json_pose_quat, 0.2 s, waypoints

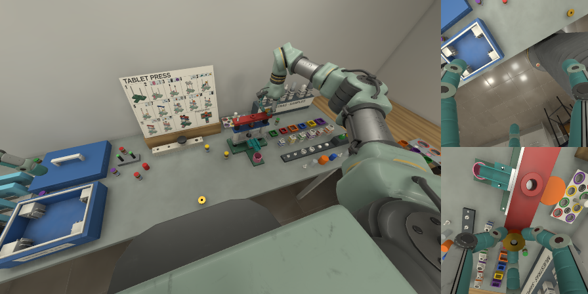R 589 -432 229, -1 0 -100, 97 -25 -1, 26, tips 0 -20 146, 16 11 146, -22 9 147. L 328 330 451, 0 0 -100, 0 -100 0, 142, tips 0 82 147, 71 -41 147, -71 -41 147. Base. Camera 98 -23 683, 59 -20 -78, -31 -95 0
{"right": {"position": [0.589, -0.432, 0.229], "rotation": [0.003, -0.791, -0.612, 0.002], "gripper": 0.026, "thumb": [0.000, -0.020, 0.146], "index": [0.016, 0.011, 0.146], "middle": [-0.022, 0.009, 0.147]}, "left": {"position": [0.328, 0.330, 0.451], "rotation": [0.000, -1.000, -0.001, 0.001], "gripper": 0.142, "thumb": [0.000, 0.082, 0.147], "index": [0.071, -0.041, 0.147], "middle": [-0.071, -0.041, 0.147]}, "base": [0.000, 0.000, 0.000]}

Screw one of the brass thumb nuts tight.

{"right": {"position": [0.589, -0.433, 0.230], "rotation": [0.001, -0.780, -0.626, 0.000], "gripper": 0.013, "middle": [-0.022, 0.010, 0.147]}}
